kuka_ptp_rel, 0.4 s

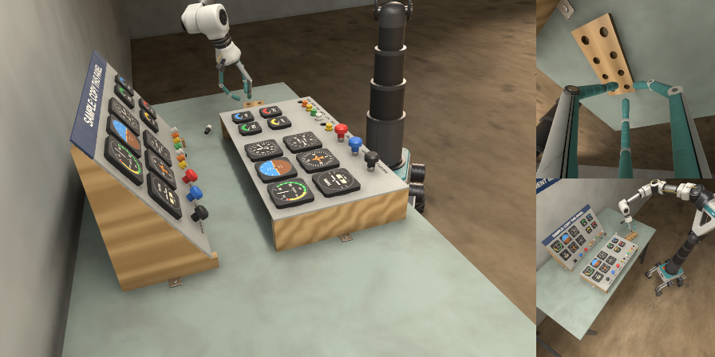R joints 61 65 -80 68 -88 87 -63, 439 -458 864, -30 12 -95, -43 -90 2, 33, tips 0 -23 199, 20 11 200, -20 11 199. Torso joints 460. Base. Camera 1738 124 1392, -79 -32 -53, -33 94 -8

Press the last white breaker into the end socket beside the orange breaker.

PTP_REL {A1 -7.02, A2 8.68, A3 2.88, A4 8.24, A5 3.27, A6 -22.64, A7 10.29}
